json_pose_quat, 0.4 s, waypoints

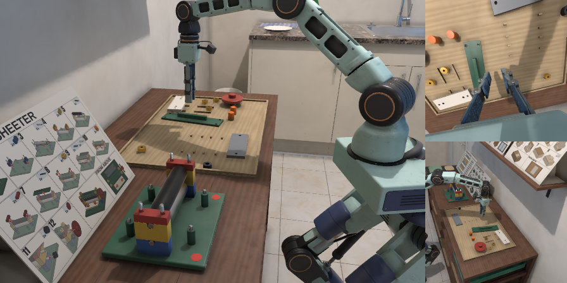R 512 -408 135, 3 6 -100, 26 96 6, 31. Base. Camera 550 827 548, -8 -90 -44, -100 10 -1
{"arm": {"position": [0.512, -0.408, 0.135], "rotation": [0.009, 0.133, 0.991, 0.029], "gripper": 0.031}, "base": [0.000, 0.000, 0.000]}

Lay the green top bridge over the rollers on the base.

{"arm": {"position": [0.500, -0.479, 0.103], "rotation": [0.003, 0.221, 0.975, -0.001]}}
